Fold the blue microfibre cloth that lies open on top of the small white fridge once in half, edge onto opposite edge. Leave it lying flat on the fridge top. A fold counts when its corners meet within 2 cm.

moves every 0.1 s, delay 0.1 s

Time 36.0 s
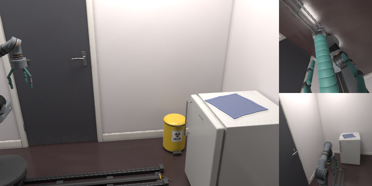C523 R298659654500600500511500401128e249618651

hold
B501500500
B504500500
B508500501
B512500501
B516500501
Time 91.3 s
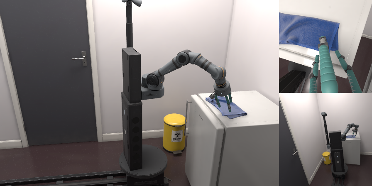C523 R648690634538588528587477456078e573607644

R497521499500504500500
R498522500500504500500e502500500
R499519500500503500500e503500500
R500514500e503503499
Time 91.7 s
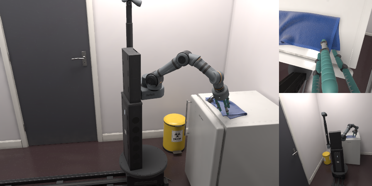C523 R647698634539588526584477452045e574608644

R499511499500501500486e500505498
R499507499
R498504498499500500490
R498505499500500501490
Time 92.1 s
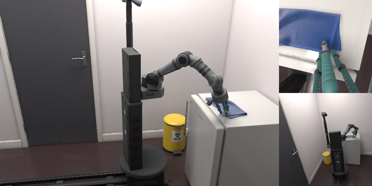C523 R647702634540588525584476450035e574610643

R498505499500500501490
R497506498500500500490
R497506499500500500490
R498506499500499501490e504499499
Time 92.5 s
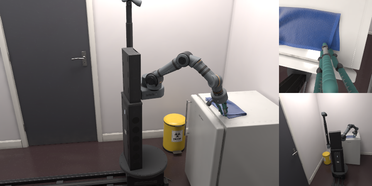C523 R646702633540588525583476450022e573610643

R499505498500499501490e506498499
R500504499500500501493
R500502500499500500494
R500498500
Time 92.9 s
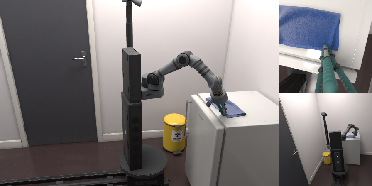C523 R646703633540588525584477451007e574609643

R500494500
R502489501
R503485502
R503483503
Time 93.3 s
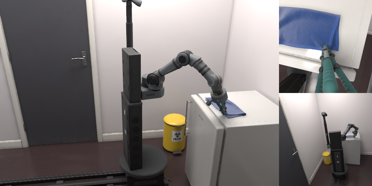C523 R646700633540588525584476451007e574607644

R504484503
R503490502
hold
hold
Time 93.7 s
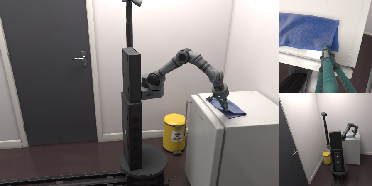C523 R647694634540588525584476451007e574605646

hold
R501495503
R503489506
R508481512
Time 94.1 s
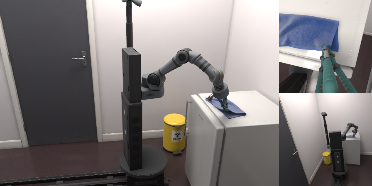C523 R648692635540588525584476451007e573604647

R514475517
R524472523
R533474525
R541480524
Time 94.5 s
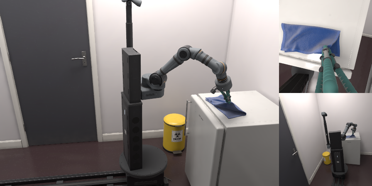C523 R657681644540588525584476451007e578602653

R544488519
R539496510
R532501503
R522503498
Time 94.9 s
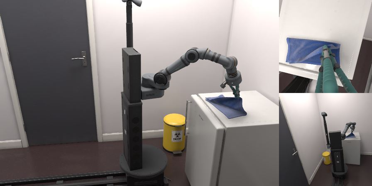C523 R674678649539589525584477451007e592608656

R513503497
R503503493
R495503489500498500500
R486505481500496500500
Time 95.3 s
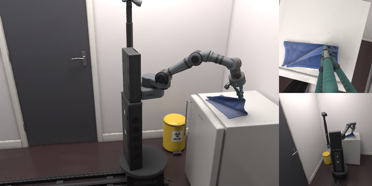C523 R676679646539589526585477452007e595612654

R479509475500495500500
R471513470500493500500
R467517469500492500500
R469520472500493500500
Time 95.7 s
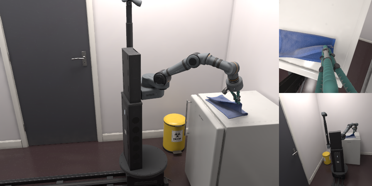C523 R665685634536589529589477460007e589614646

R473521478500493500500
R479520483500494500500
R485517488500496500500
R490512492500497500500
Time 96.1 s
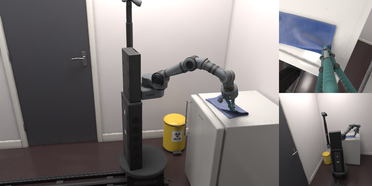C523 R655693627534588532592476468007e585617639

R494508496
R498504497
hold
R500500500
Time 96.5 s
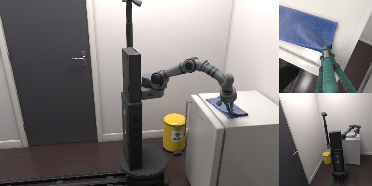C523 R654695625534588533592476469007e585618638

hold
hold
R499502497
R497505495
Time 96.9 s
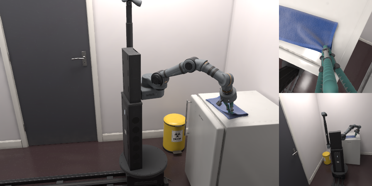C523 R654696625534588533592476469007e585618637

R496508493
R496510493
R498511495
R499509498500500500521
